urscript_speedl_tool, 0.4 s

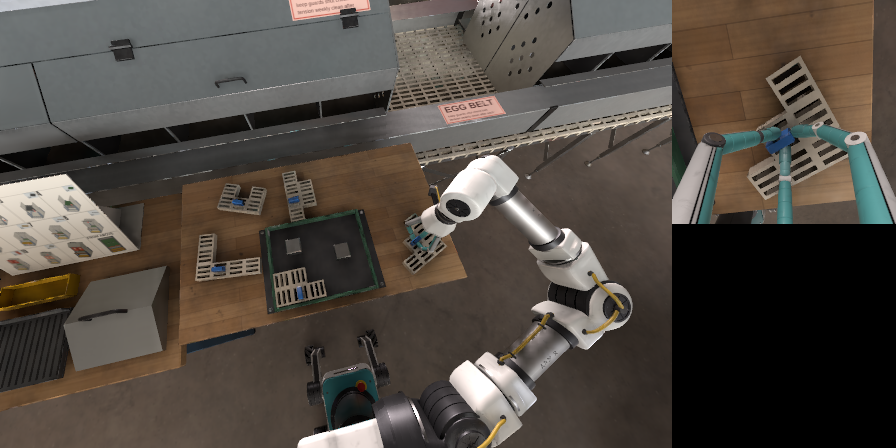R 258 690 211, 0 100 0, 91 0 -42, 14, tips 0 -11 201, 14 8 200, -11 8 201. Base. Camera 722, 0 93 36, 100 0 0

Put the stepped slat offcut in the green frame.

speedl(in_tool([0.000, -0.001, -0.032, 0.00, 0.00, 0.00]), a=5)
rq_move(254)
set_thumb([0.000, 0.000, 0.000])
set_index([0.000, 0.000, 0.000])
set_middle([0.000, 0.000, 0.000])
set_base([0.000, 0.000, 0.000])
